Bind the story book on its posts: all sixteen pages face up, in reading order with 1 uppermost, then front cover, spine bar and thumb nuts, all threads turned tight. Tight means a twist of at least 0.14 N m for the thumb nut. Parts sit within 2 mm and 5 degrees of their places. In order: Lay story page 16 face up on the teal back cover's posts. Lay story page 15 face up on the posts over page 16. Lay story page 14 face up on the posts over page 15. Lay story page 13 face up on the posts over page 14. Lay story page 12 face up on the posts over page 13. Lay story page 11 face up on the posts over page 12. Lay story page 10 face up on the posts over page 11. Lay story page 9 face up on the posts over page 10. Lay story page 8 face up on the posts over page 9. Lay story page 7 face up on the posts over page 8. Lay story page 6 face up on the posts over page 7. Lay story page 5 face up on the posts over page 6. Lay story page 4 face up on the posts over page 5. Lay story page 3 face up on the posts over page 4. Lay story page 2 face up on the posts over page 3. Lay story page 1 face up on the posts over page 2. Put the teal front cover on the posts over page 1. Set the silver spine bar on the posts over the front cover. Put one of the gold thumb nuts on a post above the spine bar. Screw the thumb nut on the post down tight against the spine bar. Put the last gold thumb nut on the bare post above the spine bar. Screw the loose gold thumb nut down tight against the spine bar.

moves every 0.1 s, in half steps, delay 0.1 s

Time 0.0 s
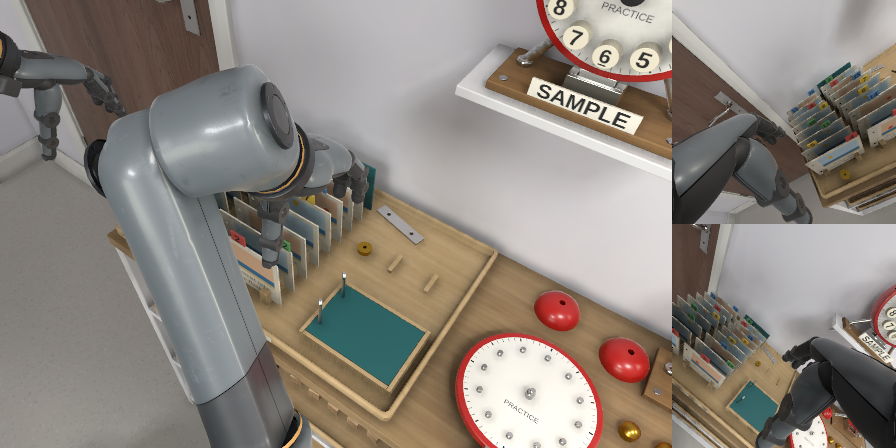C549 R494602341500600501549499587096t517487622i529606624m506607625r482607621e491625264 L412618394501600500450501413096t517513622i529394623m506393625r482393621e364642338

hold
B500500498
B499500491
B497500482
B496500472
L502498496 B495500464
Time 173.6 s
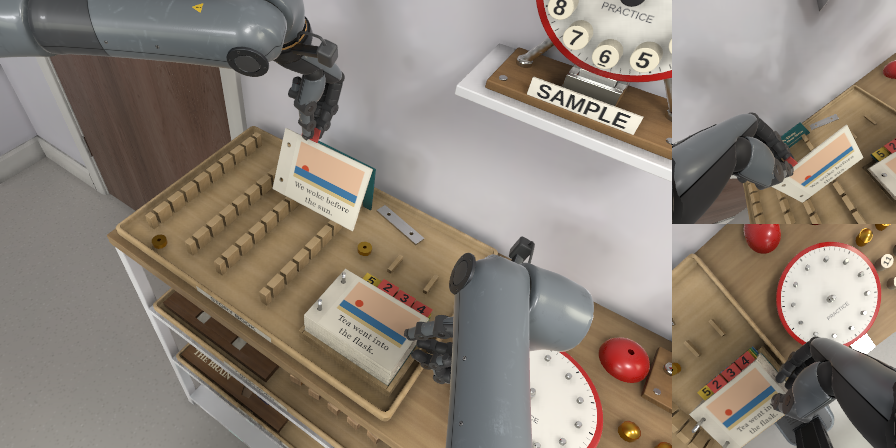C549 R533657336423553536550585483016t517530623i525563625m506563624r487540566e518604239 L494618394484596477445472422000t516459623i524446624m506446625r487458556e396572379

R507458503531494495500 L514506451481500514500
R505456504534492495500 L509506464485500511500
R501458509534492495500 L506504478490500507500
R494464516534492495500 L503502490
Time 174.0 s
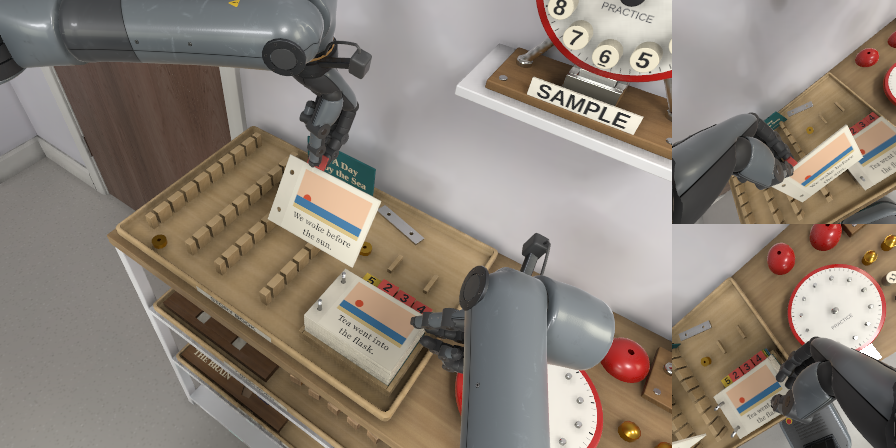C549 R535648337423547543554584504018t517529623i525564625m506564624r487540566e518603231 L497619383473589463449454427000t516459623i524446624m506446625r487458556e405573375

R488470521534492495500 L500500497497500500500
R480478527534494495500
R475482533535494494500 L500500500500500500500
R471484535534492493500
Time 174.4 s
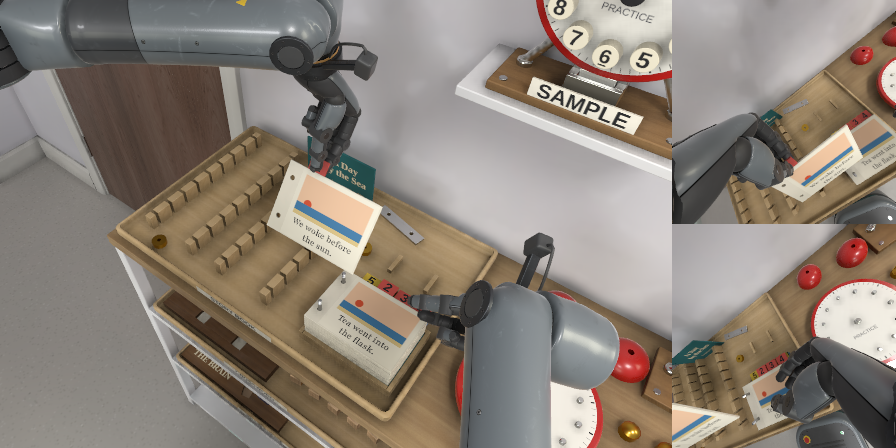C549 R531640342422537550557576531018t517529623i525564625m506564624r487540566e516607226 L497620381472587460449451429000t516459623i524446624m506446625r487458556e406573374

R471484535533492494500
R473484534534494495500
R471484535534494495500
R473484534533494494500
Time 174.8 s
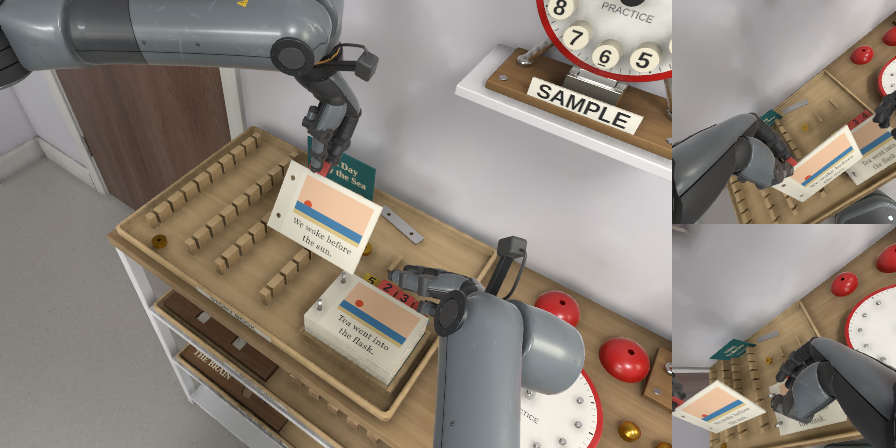C549 R525637350421528554558563552018t517529623i525564625m506564624r487540566e512613226 L497620381472587460449452429000t516459623i524446624m506446625r487458556e406573374

R475484533531494495500
R479490525525494497500
R487492517516496498500
R493496507509498499500
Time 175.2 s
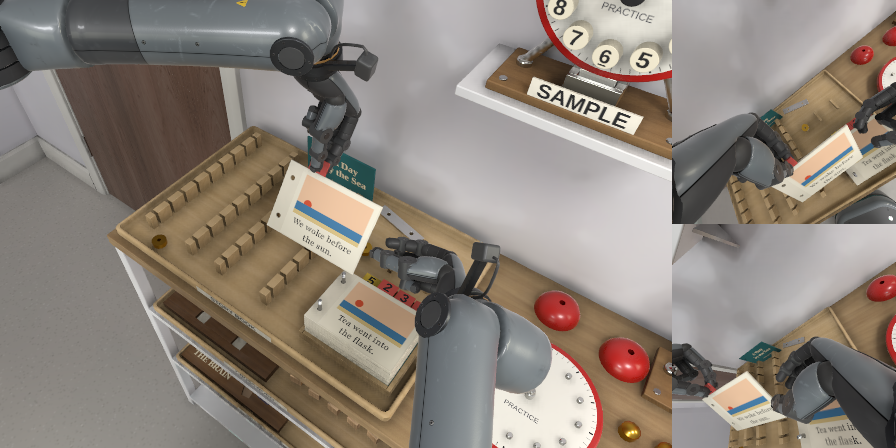C549 R521633357419520555557548566018t517529623i525564625m506564624r487540566e509619229 L497620381472588460449452429000t516459623i524446624m506446625r487458556e406573374

hold
hold
hold
Le502510499
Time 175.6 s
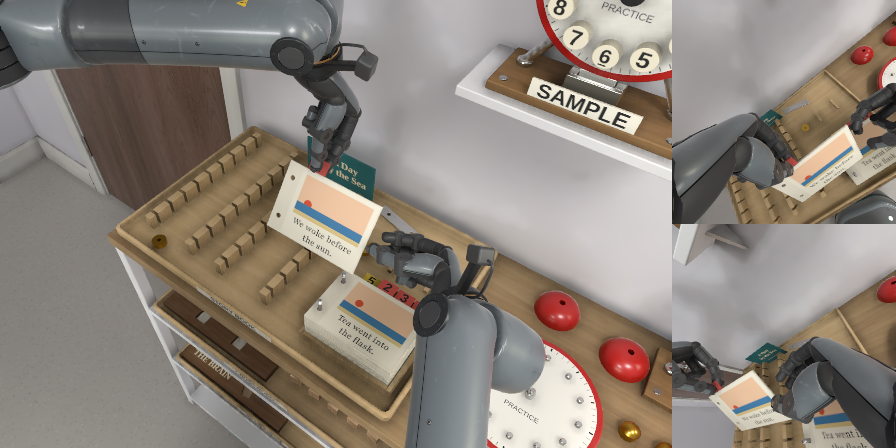C549 R520633357419519555557546568018t517529623i525564625m506564624r487540566e509619229 L497620381472588460449452429000t516459623i524446624m506446625r487458556e406573374

R500500500 Lt506469485i499517492r500499500e505530496
Le507546493
Le511554487
Le513554483
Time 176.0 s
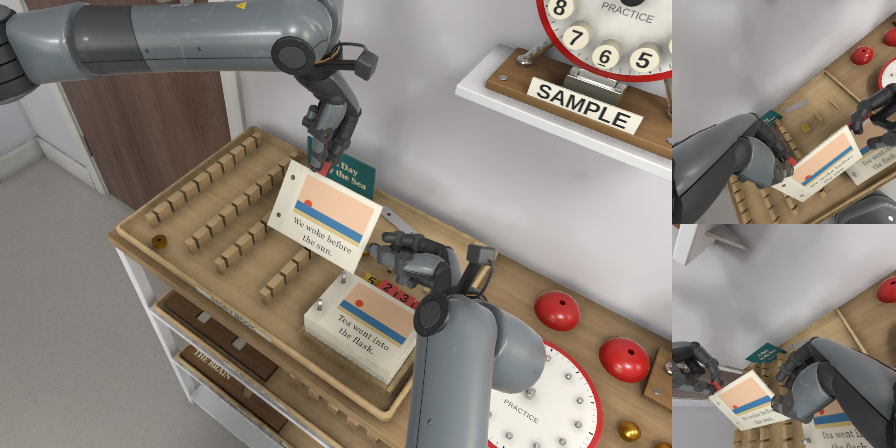C549 R520633357419519555557547568018t517529623i525564625m506564624r487540566e509619229 L497619381472588460449452429000t517459623i524445624m506446625r486457556e408582372

Le518550480
L499500498e516544478
Le511528485
hold
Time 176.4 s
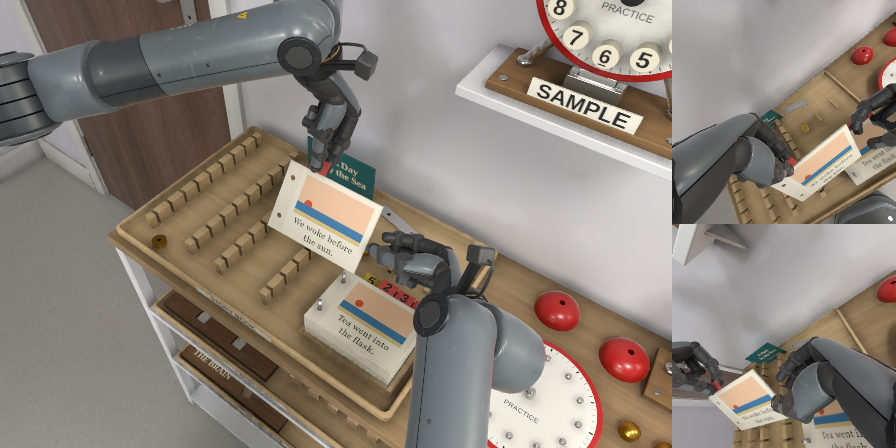C549 R520633357419519555557547568018t517529623i525564625m506564624r487540566e509619229 L497619381473588460449452429000t517459623i524445624m506447624r486457556e410590369

L498500501
hold
hold
R487506507504494505500
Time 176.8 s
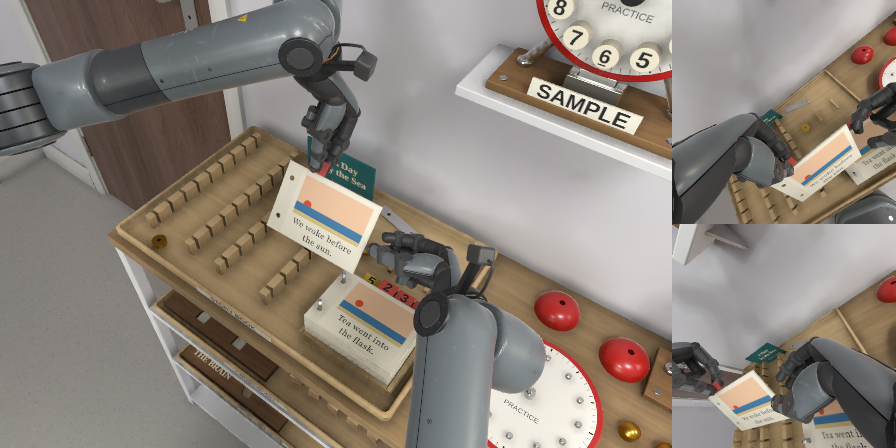C549 R520633357419519555557547568018t517529623i525564625m506564624r487540566e509619229 L497620381472588461449452429000t517459623i524445624m506447624r486457556e411591368

R478512514507490510500t500503500i500498500m500498500
R476508515505492506500t500505500i500495500m500496500 L500500500
R478502514
R483498510t500504500i500495500m500496500
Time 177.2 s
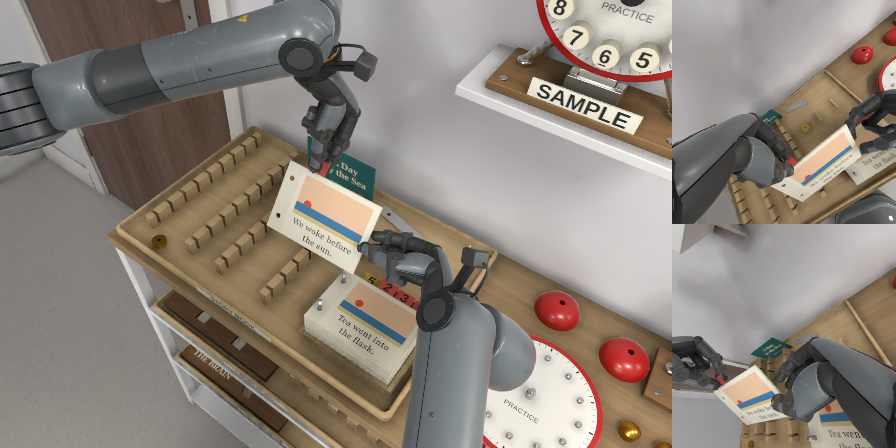C549 R516635360415513552551547572012t517533623i525561625m506562624r487540566e507621232 L497620381472588461449452429000t517459623i524445624m506447624r486457556e411591368

R487498507t500504500i500495500m500496500
R494498505t500504500i500495500m500496500
R495500504t500504500i500495500m500496500
Rt500504500i500495500m500496500
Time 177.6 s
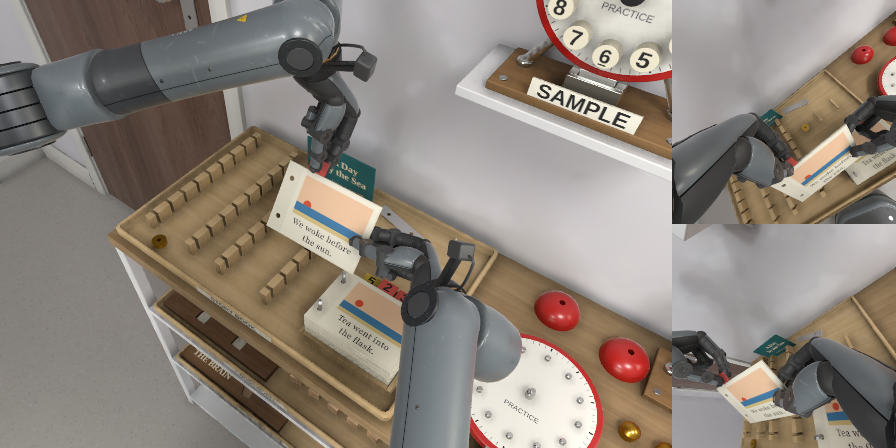C549 R513635361415514552551547572004t517537623i524556625m506558624r487540566e507621233 L497620381472588461449452429000t517459623i524445624m506447624r486457556e411591368

Rt500499500i500499500m500496500
R497498500t501501499i500498499m500501500
Rt502513496i499492497m500496498r500500499
Rt503526489i499486494m500491494r500500497
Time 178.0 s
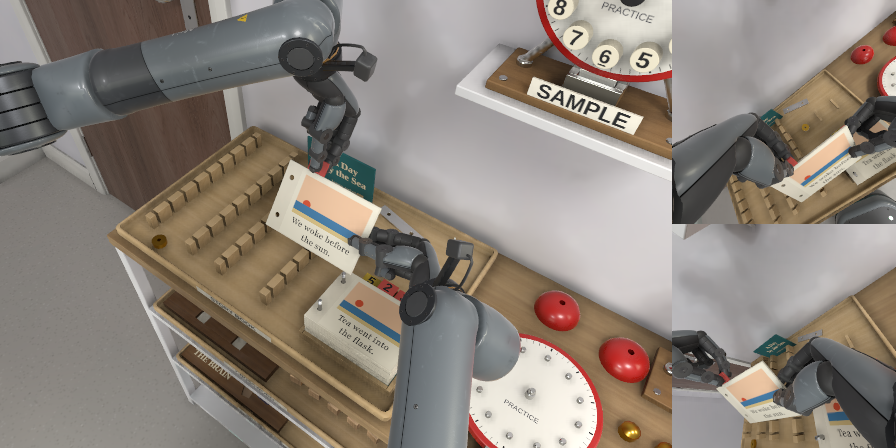C549 R513635361415514552551547572001t516536624i524555625m506554624r487540566e507622233 L497620381472588461449452429000t517459623i524445624m506446624r486457556e411591368

Rt505533484i499482492m500486492
Rt505531485r500500497 Lt504476489i499513494m500512494
Rt505530485i498481491r500500497 Lt501492497i500505498m500504498
Rr500500497 L500498500t500501500i500499500m500499500
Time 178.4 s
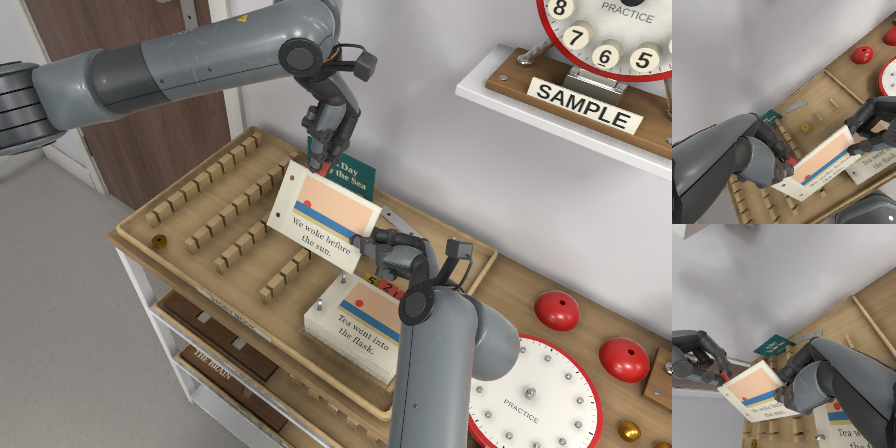C549 R513635361415514552551547572000t516540623i524554625m506553623r487540562e507622233 L497620381472588461449452429000t517459623i524445624m506446625r486457556e411591368

Rr500500497 Lt500501500i500499500m500499500
L501496502t500501500i500498500m500498500
Rr500501497 L507480510t500501500i500498500m500498500
R500500500 L511466522502500499500t500506500i501494500m500494500r500501502
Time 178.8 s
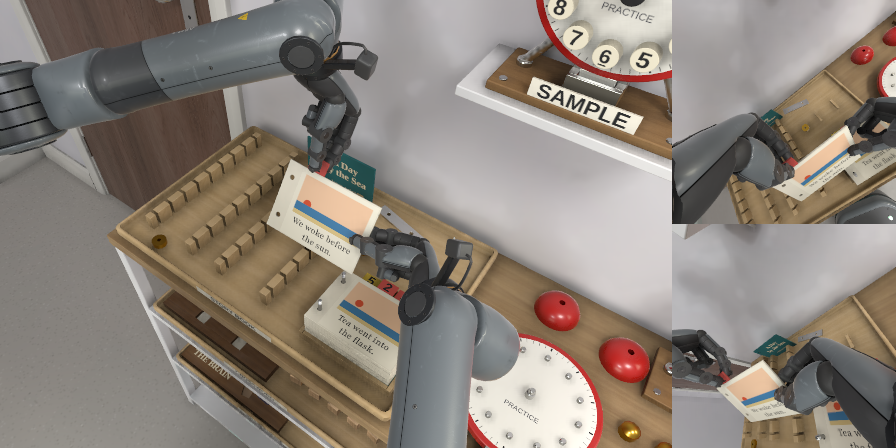C549 R513634361415514552551547572000t516540623i524554625m506553623r487540560e507622233 L497619382472588460449452429002t516462624i524443625m506444625r486457556e411591368

R504502495495500504500 L513482542510500493500t500507500r500501505
R509502489487502507500r500501499 L512512565519500486500t500505500i500497500r500503506
R513504483479502508500 L509538580526500481500r500502506
R515506479474502509500 L505554585530500481500r500501505
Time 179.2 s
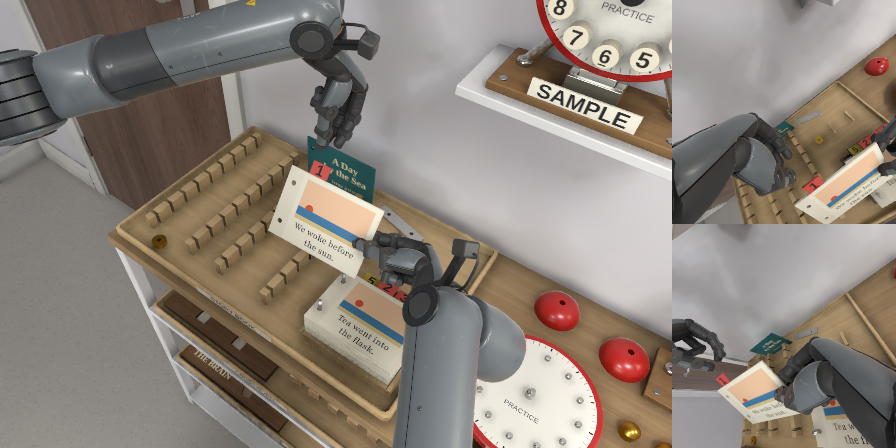C549 R515635359415515551550555567000t516540623i524554625m506553623r487542557e509619232 L501619395480594472446466424013t516468624i525438625m506439625r487460563e411588369

R518506474469504512500 L505560585532500479500r500500504
R522506472468504513500 L505562585532500477500
R522506472467504512500 L505564585532500477500
R520508473465504513500 L504564581531500478500
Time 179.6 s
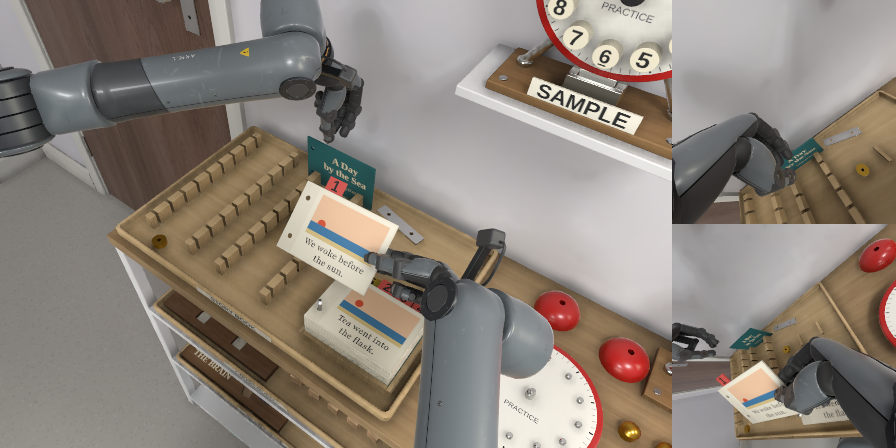C549 R518637354415518550546572553000t516540623i524554625m506553623r487542557e512615231 L502631413494599492442490419013t516468624i525438625m506439625r487460566e405594371

R520506473466502515500 L504564564524500482500
R520508473468502513500 L502564543518500487500
R522510472467504512500e517470513 L502554523
R522512472467504512500 L501540509505500496500
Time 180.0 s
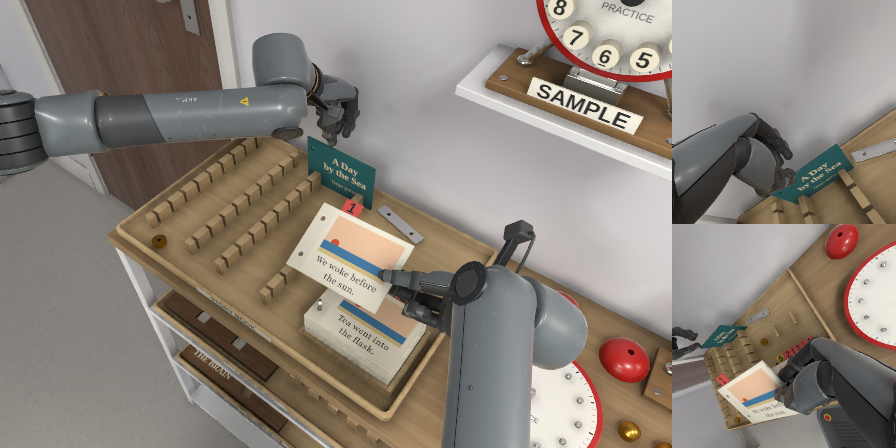C549 R523639347414522547538588528000t516540623i524554625m506553623r487542557e516608233 L504645426505600507442509419013t516468624i525438625m506438625r487460566e402602370

R520518473468502513500 L500522503
R518528474468502513500
R516532478471502511500
R514532482477502509500
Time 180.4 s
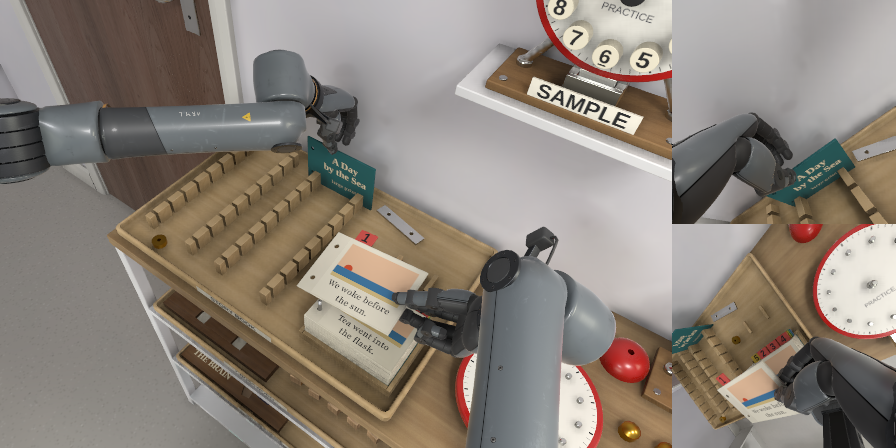C549 R528645342413524543529596505000t516540623i524554625m506553623r487542557e518605238 L504648427506599508443510419013t516468624i525438625m506439625r487460566e402603369

R509526486483502507500
R506520488488500504500
R504510495494500502500
hold
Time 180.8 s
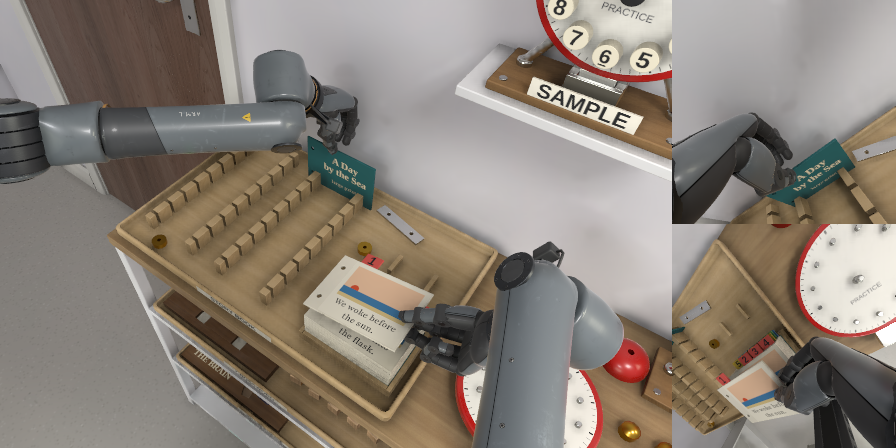C549 R529649339413525542525597496000t516540623i524554625m506553623r487542557e517605240 L504648427506599508443510419013t516468624i525438625m506439625r487460566e402603369

hold
hold
R499506498
R499510498500502500500
R499508498
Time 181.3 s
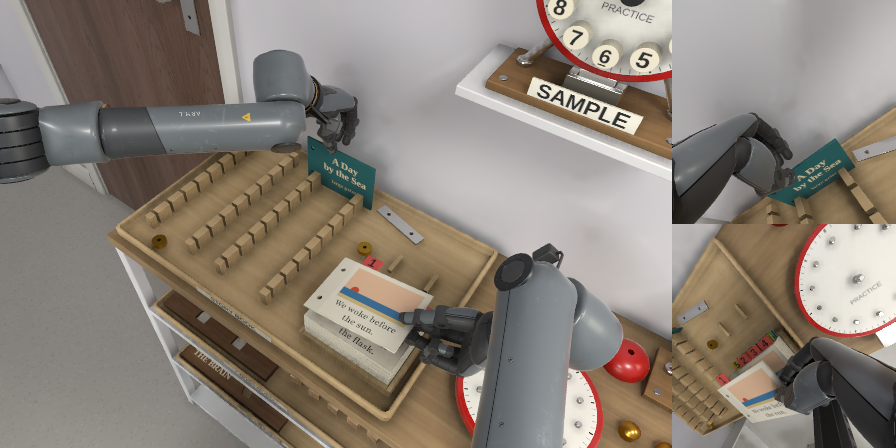C549 R529650339413525542525597495000t516540623i524554625m506553623r487542557e517605241 L504648427506599508443510419013t516468624i525438625m506438625r487460566e402603369

hold
R500500500
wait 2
R498506501 L502508499
R498510501 L504518499
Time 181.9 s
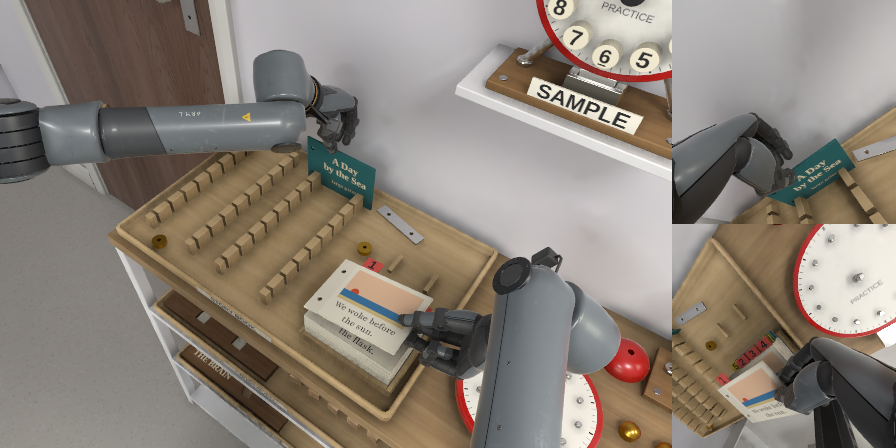C549 R529651339413525542525597495000t516540623i524554625m506553623r487542557e517606241 L504648427506599508443510419013t516468624i525438625m506438625r487460566e402603369

R500512500 L503528500
R501510502 L500528500t500497500i500503500m500504500
R500510500 L497522500t500494500i500505500m500506500
R498508501 L499512498
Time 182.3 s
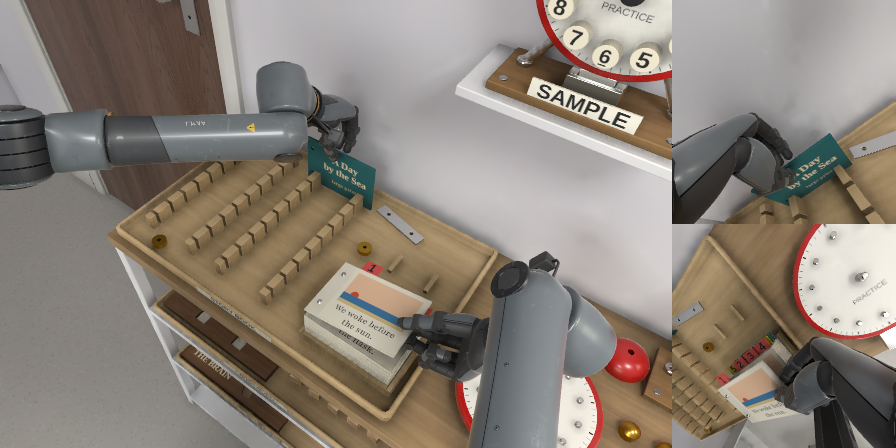C549 R529653339413525542525597495000t516540623i524554625m506553623r487542557e517606241 L504653427506599508443510419012t516467624i525439625m506439625r487460566e403605368

R499506498 Lt500495500i499505500m500506500
L500500500t500495500i500505500m500506500
R500500500 Lt501500500i499505500m500501499
Lt502487495i500505498m500506496r500500499
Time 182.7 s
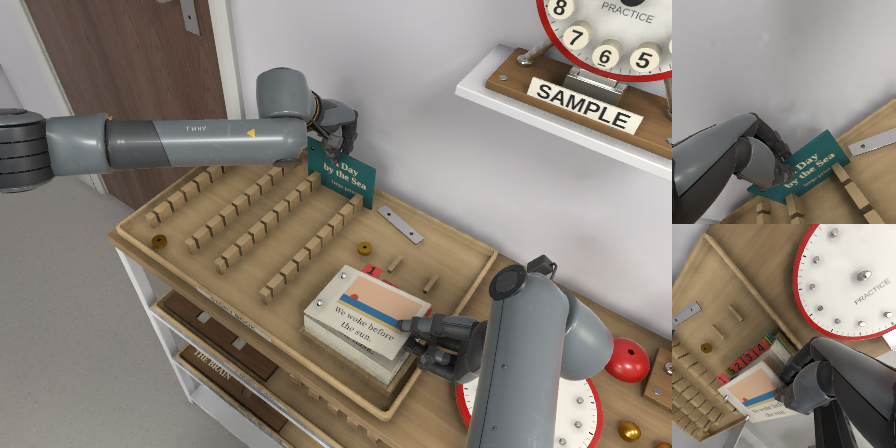C549 R529655339413525542525597495000t516540623i524554625m506553623r487542557e516607242 L504655426506599509443510419001t516463624i524444625m506445626r487460566e403605367

Rt503522490i499485494m500490495r500501499 L500498500t504474489i499510495m500511493r500500497
Rt501508497i500495498m500497498r500501500 L500480500t505466482i499514492m500516491
R497498500499500498500t500499500i500501500m500501500r500499500 L500456500t505468484i499515493r500500497e492482516
R496498498496500495500t500499500i500501500m500501500r500499501 L500432500i499516493m500517491r500500497
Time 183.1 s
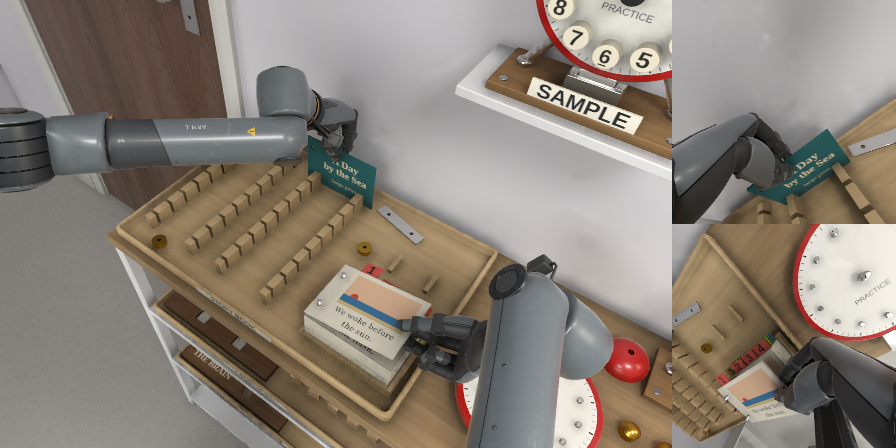C549 R529655340413525542525597495000t516540623i524554625m506553623r486543557e516607242 L504653427506599508443510419000t516460623i524446624m506446625r487460564e403605368

R497498500496500495500t500499500i500502500m500502500 L498416501r500500497
R497498500499500496500t500498500i500502500m500502500 L500404500r500500497
R497500500496500495500t500495500i501507500m500506500r500500501 L499398496
R500500497493500490500t500494500i501506499r500499505 L499406478494500505500r500499497
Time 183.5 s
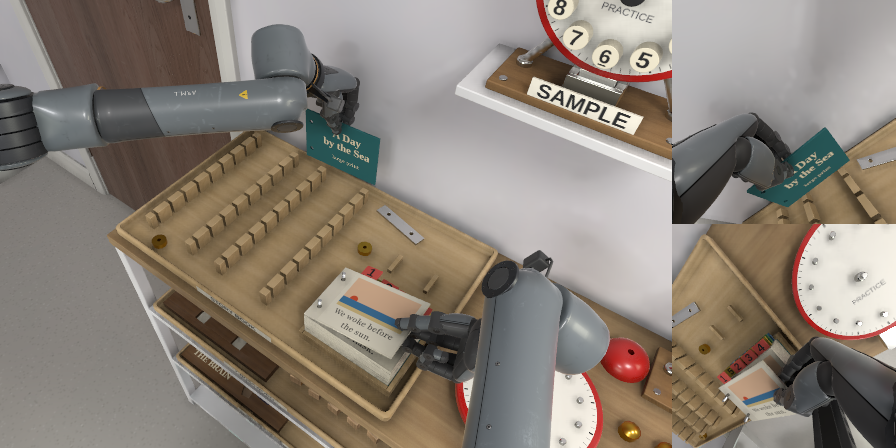C549 R529655339414529542529596493003t516537623i524557625m506556624r487542558e517606241 L504633426506599509442511419000t516460623i524445625m506446625r487460560e401597372

R502502496488500484500t500496500i500504499r500499505 L499426454485500511500
R510504493485500479500i500501500m500502501r500499506 L499460427479500515500e514472499
R515506489484500477500r500500505 L498490405473500517500r500499499
R518504487488500479500i500499500 L498506398471500521500
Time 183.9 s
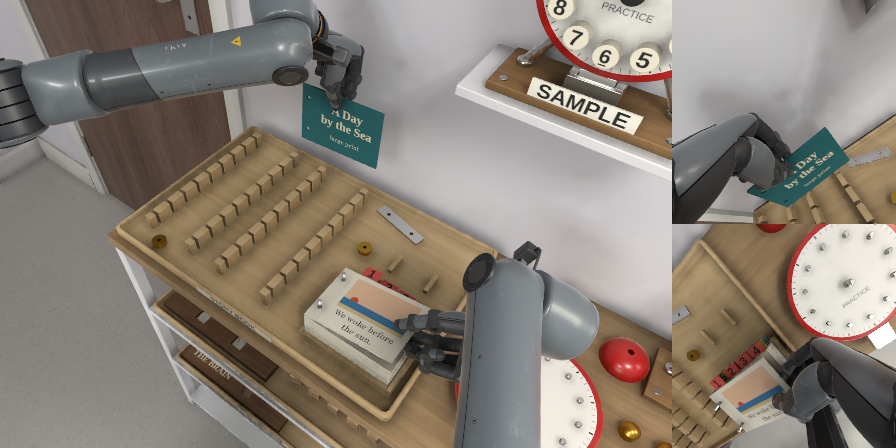C549 R530656339418541539538591486013t516533623i525562624m506561624r487541563e518604241 L504621417500600499442499418000t516460623i524445625m506446625r487459558e403592373

R518500487492500486500t501497500i500502500m500502500r500500502 L498510398469500522500
R514488492503498490500 L496510399469500522500m500516491r500499499
R509480499514496495500i500502500 L497510401471500521500
R506468501524494495500 L498508412476500518500
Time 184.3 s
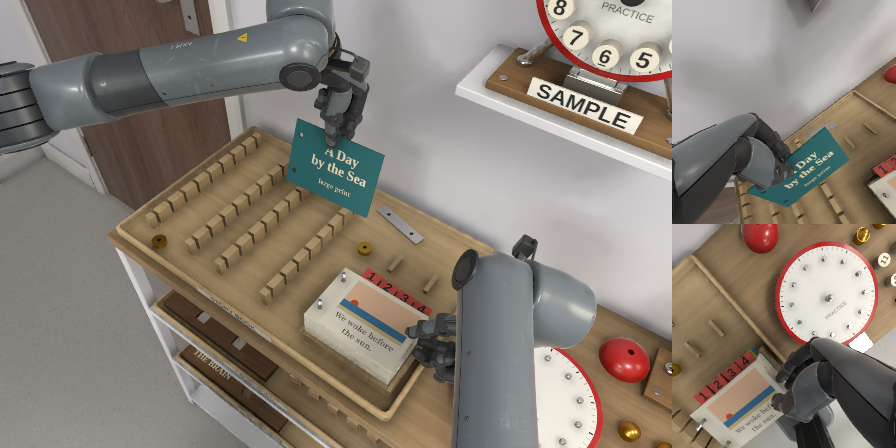C549 R534655336423552537549585482016t517531623i525564625m506563625r487540566e519602239 L502622394484596477444473422000t516460623i524445625m506446625r487458557e409592370

R506460501531492495500 L497506428479500515500
R504460505534492493500e500494458 L497504448484500512500
R501462509535492494500 L499504464489500508500
R495466514534492495500 L499504481
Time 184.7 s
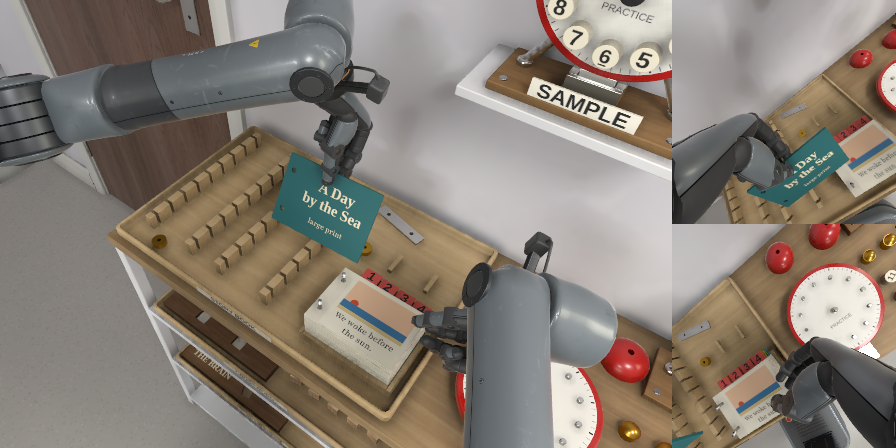C549 R535648337423547543553584503018t517530623i525564625m506564625r487540566e519601231 L501623378474589463448455427000t516460623i524445625m506446625r486457556e413593366

R486472522535494494500 L501502494497500502500
R479478530535494494500 L500500500
R475482533535492494500
R470484534533492494500
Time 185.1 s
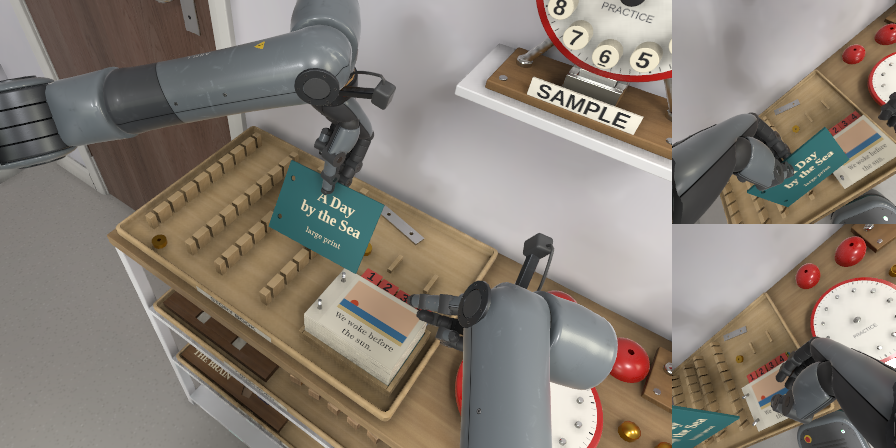C549 R532641342423539550557578527018t517530623i525564625m506564625r487540566e517604226 L501624375471587460449451429000t516460623i524445625m506446625r486457556e415593365

R470484534533492494500
R473482534535492494500
R471484535535494494500
R473486534533494494500
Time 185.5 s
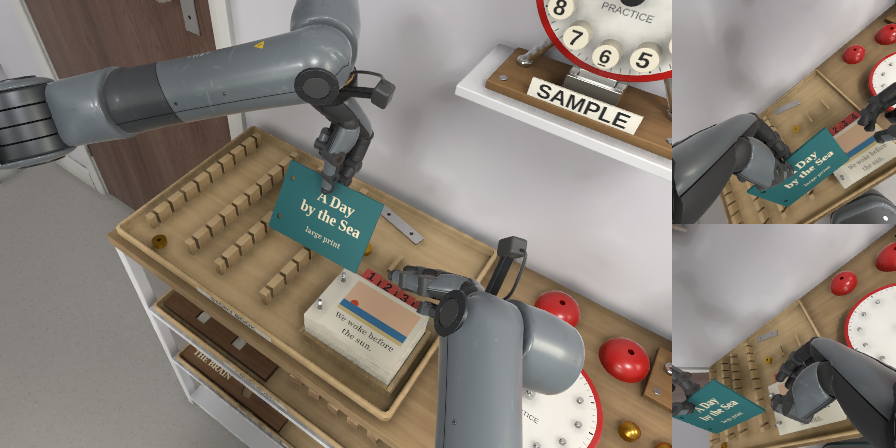C549 R526636350421528554558563552018t517530623i525564625m506564625r487540566e513612226 L501624375472587460449451429000t516460623i524445625m506446625r486457556e415593365

R476486532531494495500
R479488525525494497500
R484492516518496497500
R493496507
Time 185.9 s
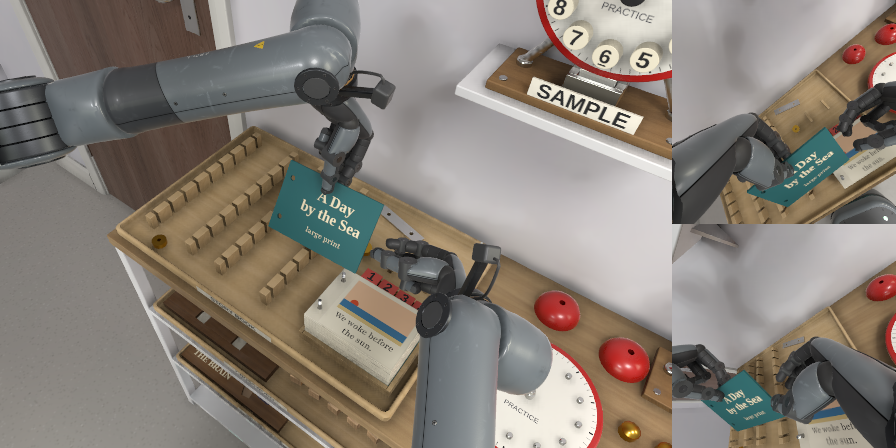C549 R521634356419520555557550565018t517530623i525564625m506564625r487540566e511616228 L501624375472587460449451429000t516460623i524445625m506446625r486457556e415593365

hold
hold
R490500507501494502500
R481500511502488503500t500502500i500497500m500497500
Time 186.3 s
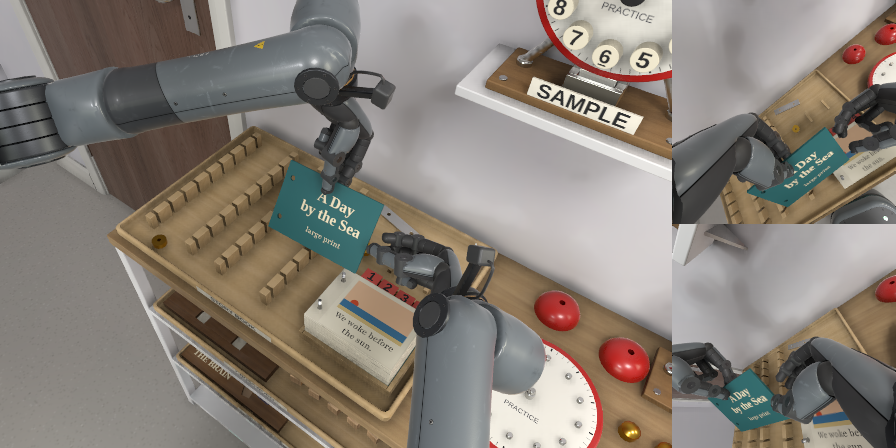C549 R520633357419519556557547567018t517530623i525564625m506564625r487540566e510617228 L501624375472587460449451429000t516460623i524445625m506446625r486457556e415593365

R478500514502492503500t500504500i500495500m500495500
R479500512i500495500m500495500
R481500508t500504500i499494500m500495500
R487498507t500503500i499495500m500495500
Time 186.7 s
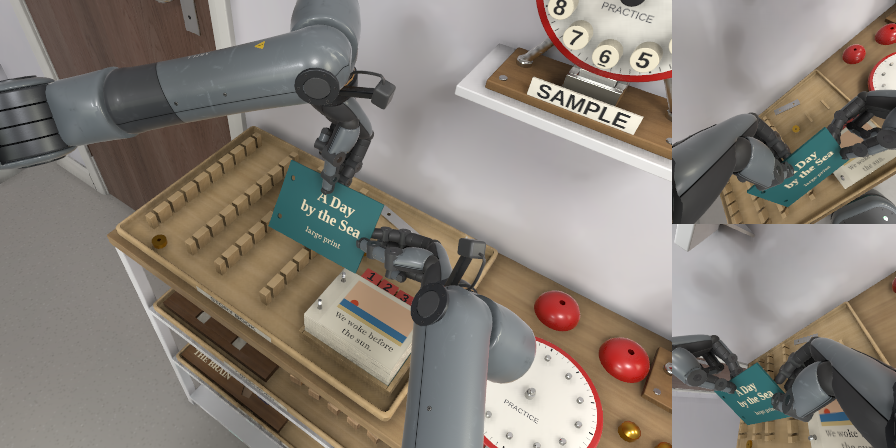C549 R516633360416516552553547571011t517533623i525560625m506560625r487540566e509618231 L501624375472587460449451429000t516460623i524445625m506446625r486457556e415593365

R494498505t500503501i499494500m500495500
R495500504t500503501i499494500m500495500
Rt500504500m500496500
Rt500506498i500496498m500498499
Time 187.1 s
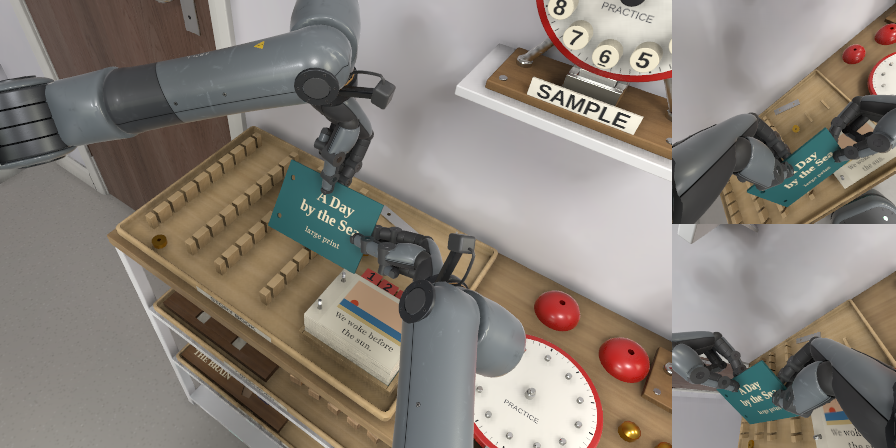C549 R514633361416517552553547571002t517535624i524555625m506554625r487540566e509619232 L501624375471587460449451429000t516460623i524445625m506446625r486457556e415593365

R497498500t502519492i499490495m500493495r500500498
Rt504530486i499484492m500488492r500500497
Rt504532484i499482491m500486491
Rm500486492r500500497
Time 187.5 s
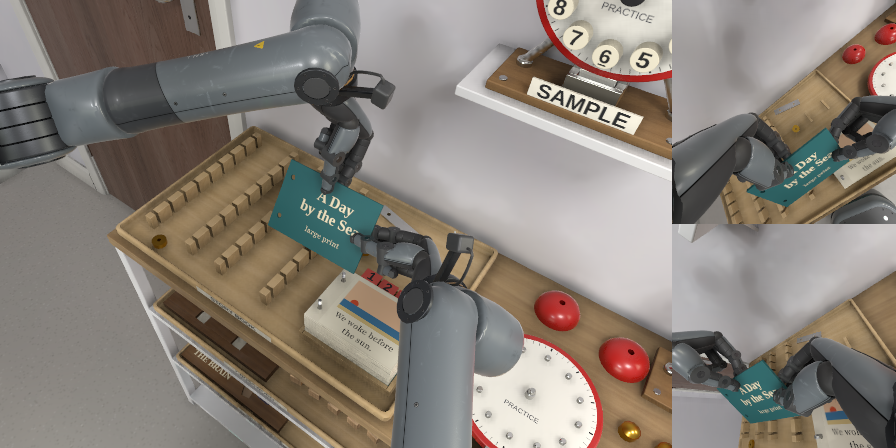C549 R514633361416516552553547571000t517539623i524554625m506552624r487540564e509619232 L501624375471587460449451429000t516460623i524445625m506446625r486457556e415593365

Rr500500497 Lt503476489i499513494m500512493
Rt505530485 Lt501492497i500504498m500504498
Rr500500497 L500498500t500501500i500499500m500499500
Lt500501500i500499500m500499500
L501496502t500501500i500498500m500498500
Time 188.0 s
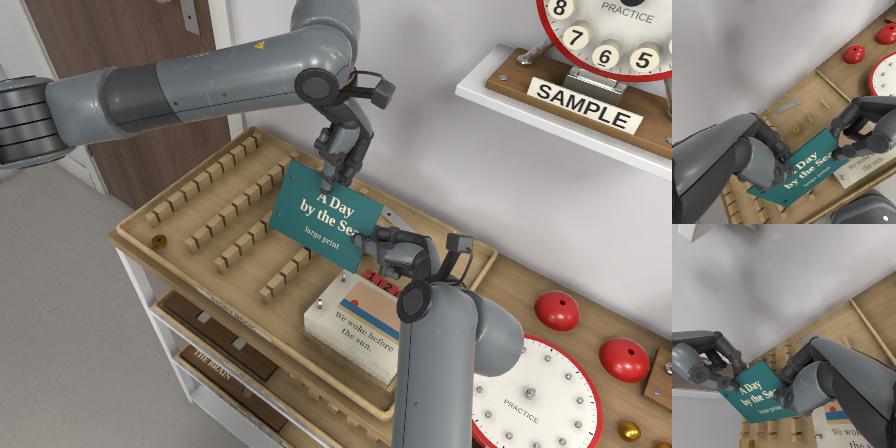C549 R514633361416516552553547571000t517539623i524554625m506552624r487540561e509619232 L501624375471587460449451429000t516461623i524444624m506445625r486457556e415593365

Rr500501498 L506482508t500501500i500498500m500498500
R500500500 L505468514500500497500t500505500i501494500m500494500r500501502
R504502495494500502500e509488499 L485472513510500493500t500505500i500495500r500501505
R507502490486502505500r500501498 L458490510518500487500i500497500r500502506e441526538
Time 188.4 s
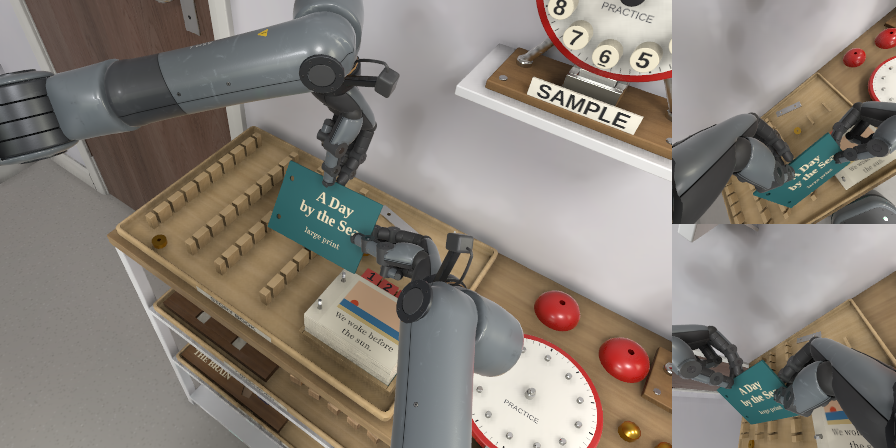C549 R514633361416517552553547571000t517539623i524554625m506552624r487541558e509619232 L502620377472588460449452429006t516464624i525441625m506442625r486458557e416590365

R511502485479502508500 L434510504523500484500r500502506
R512504479475502510500 L420524496526500481500r500501505
R517506476472504513500 L415532492528500480500r500500504
R520506473468506513500 L416534489528500480500
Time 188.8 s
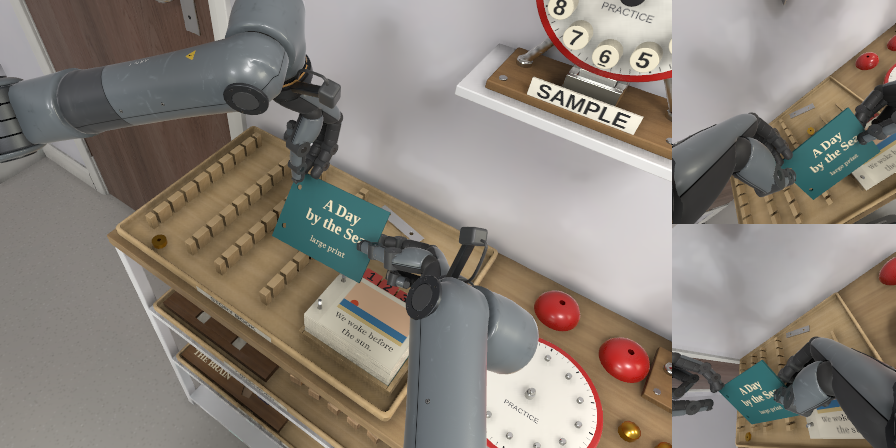C549 R516634358416519550551559563000t517539623i524554625m506552624r486542556e512614231 L490621378483596476445471422013t516468624i525438625m506438625r487460564e398600373

R522506472465504513500 L417532488527500483500
R520506473465504513500 L421530490526500484500
R520506473468504513500 L430528491521500485500
R518508474468504513500 L443524492518500487500
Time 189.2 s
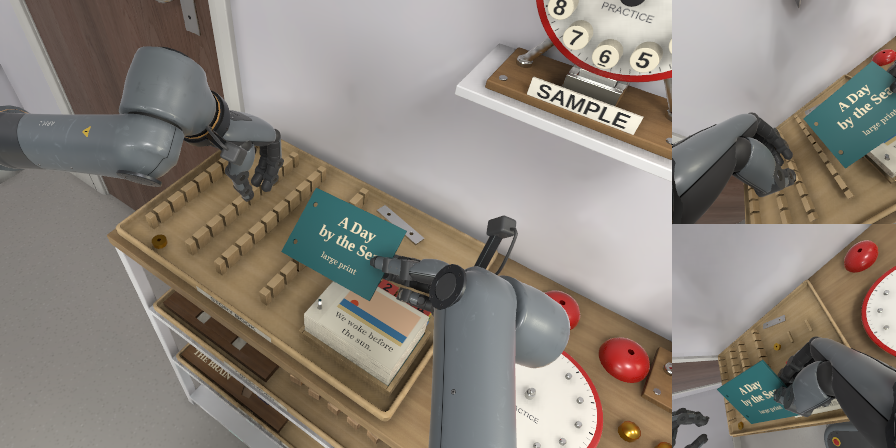C549 R520636352415523548545578543000t517539623i524554625m506552624r486542556e516608231 L472629377498600497442496418013t516468624i525438625m506438625r487460566e374610375

R520510473468504513500 L459518495514500492500
R522512472468504513500 L473512497509500496500
R520522473467504512500 L486508498t501500500
R520528476467504512500 L494504499502500499500
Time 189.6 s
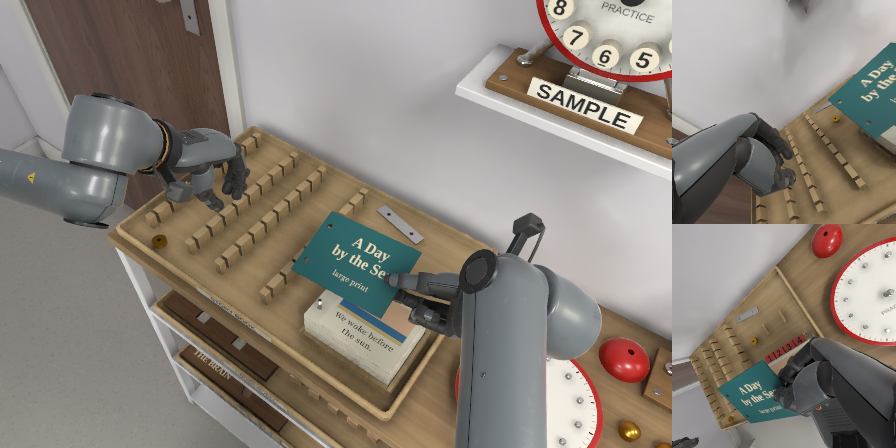C549 R525639345414525545536591518000t517539623i524554625m506552624r486542556e518603235 L462633376506599508443510419013t516468624i525438625m506438625r487460566e359612373

R516532478471504511500
R514530482477502509500
R509526486483502507500
R506518491489502505500
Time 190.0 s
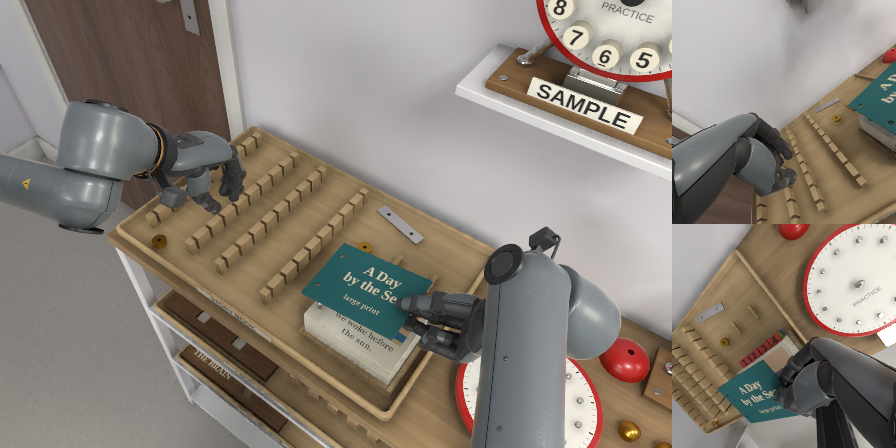C549 R529646340413527542529596498000t517539623i524554625m506552624r486542556e518603239 L462633376506599509443511419013t517468624i525438625m506438625r487460566e359612373

R501510494494500502500 L500498500
hold
R500500500
R500500500500500500500
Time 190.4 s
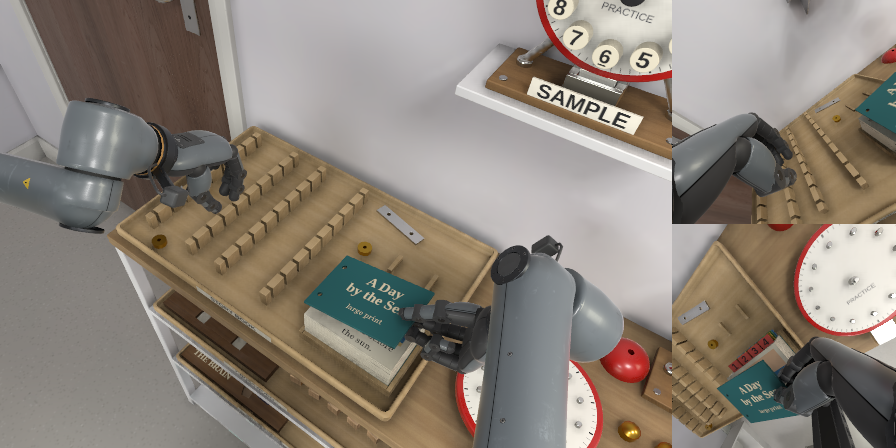C549 R529648339413527541527596494000t517539623i524554625m506552624r486542556e518603240 L462633376506599509443511419013t517468624i525438625m506438625r487460566e359612373

R500500500
R500508500503500500500i498481491m500487493r500501500
R501516502504498502500
R501514502
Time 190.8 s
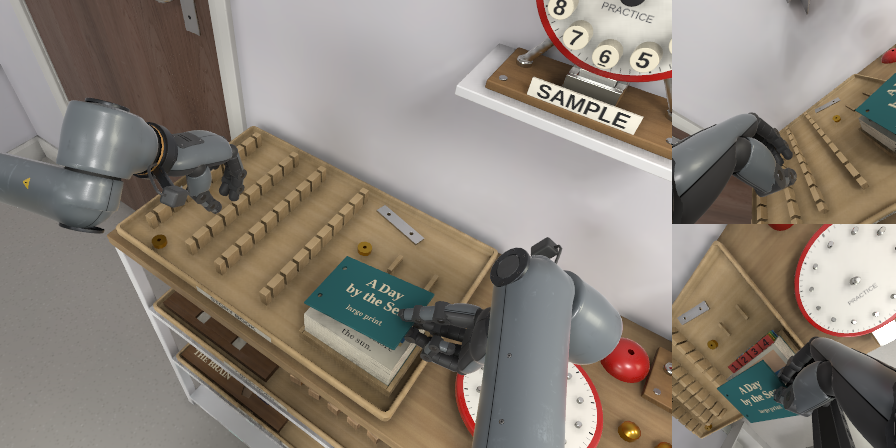C549 R529649339413527541527596495000t517539623i524554625m506552624r486543556e518603240 L462633376506599509443511419013t517468624i525438625m506438625r487460566e359612373

R498506501503500500500
hold
hold
hold
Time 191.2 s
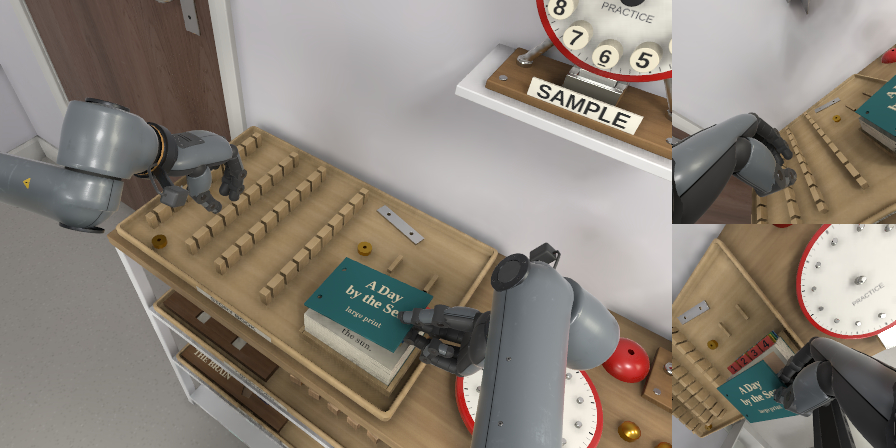C549 R529650340413526541527596497000t517539623i524554625m506552624r486543556e518604241 L462633376506599509443511419013t517468624i525438625m506438625r487460566e359612373

hold
R500506500498500501500
R502510499497498500500
R500512500
